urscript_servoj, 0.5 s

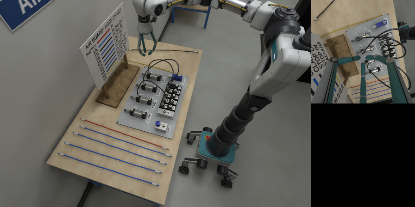R joints 91 28 -83 90 90 -98 -69, 634 -98 1151, 0 0 -100, -64 77 0, 19, tips 0 -16 199, 14 8 200, -14 8 199. Torso joints 496. Base. Camera 327 669 1841, 17 -53 -83, -95 -30 -1
servoj([1.5904, 0.4973, -1.4454, 1.5691, 1.5782, -1.7041, -1.1963])
rq_move(227)
set_thumb([0.000, -0.016, 0.199])
set_index([0.014, 0.008, 0.200])
set_middle([-0.014, 0.008, 0.199])
set_torso([0.496])
set_base([0.000, 0.000, 0.0000])

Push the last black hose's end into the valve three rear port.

servoj([1.5646, 0.8201, -1.4316, 1.6879, 1.5782, -1.7065, -0.6765])
rq_move(226)
set_middle([-0.014, 0.008, 0.200])
set_torso([0.498])
set_base([0.000, 0.000, -0.0002])
